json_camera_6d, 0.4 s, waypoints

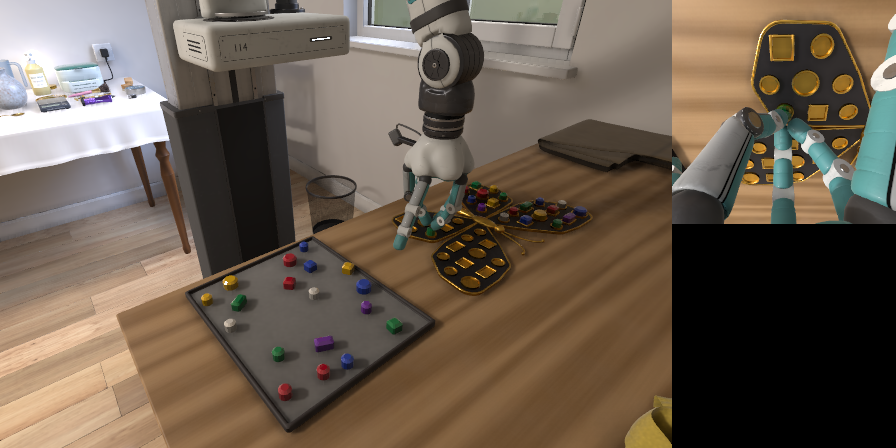R 164 -9 680, 2 86 52, 95 14 -27, 3, tips 0 -8 147, 113 -37 129, 7 9 147, -7 7 148, -113 -37 129. Camera 385, -2 -86 -52
{"arm": {"position": [0.164, -0.009, 0.680], "rotation": [0.306, -0.497, 0.812, 0.952, 0.139, -0.274], "gripper": 0.003, "thumb": [0.000, -0.008, 0.147], "index": [0.113, -0.037, 0.129], "middle": [0.007, 0.009, 0.147], "ring": [-0.007, 0.007, 0.148], "little": [-0.113, -0.037, 0.129]}}

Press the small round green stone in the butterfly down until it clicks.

{"arm": {"position": [0.163, -0.001, 0.685], "rotation": [0.305, -0.497, 0.813, 0.952, 0.142, -0.271], "gripper": 0.000, "thumb": [0.000, 0.001, 0.143], "index": [0.113, -0.037, 0.129], "middle": [0.001, 0.001, 0.144], "ring": [0.002, -0.002, 0.146], "little": [-0.111, -0.036, 0.131]}}
